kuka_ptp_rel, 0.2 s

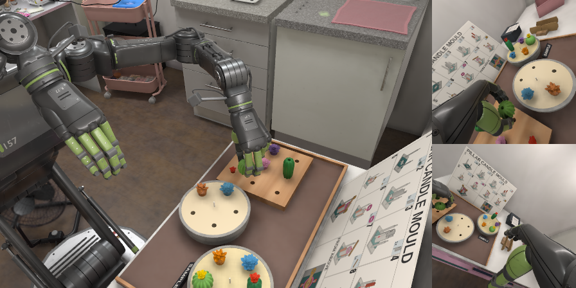R joints 122 20 -82 103 -93 98 -97, 427 -6 312, 0 0 -100, 100 0 0, 96, tips 15 -12 123, 21 106 124, 4 106 125, -13 107 122, -28 104 102. L joints 77 60 -68 95 82 -64 4, 550 284 107, 0 -1 -100, -88 48 -1, 35, tips 15 -21 124, 23 -71 125, 6 -72 125, -9 -41 58, -21 -40 52. Torso joints 372. Camera 903 -239 738, -49 57 -66, 79 61 -6

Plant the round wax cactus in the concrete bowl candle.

R: PTP_REL {A1 -0.14, A2 0.00, A3 -0.10, A4 0.18, A5 -0.13, A6 -0.10, A7 0.17}
L: PTP_REL {A1 1.87, A2 -2.61, A3 -0.01, A4 4.88, A5 -3.14, A6 -2.85, A7 7.99}
L: GRIP(20.4)
L: SET_thumb({thumb_x -0.1, thumb_y -1.8, thumb_z -0.8})
L: SET_ring({ring_x -0.4, ring_y -0.8, ring_z -1.0})
L: SET_little({little_x -0.4, little_y -1.0, little_z -0.9})
SET_torso({t1 1.6})
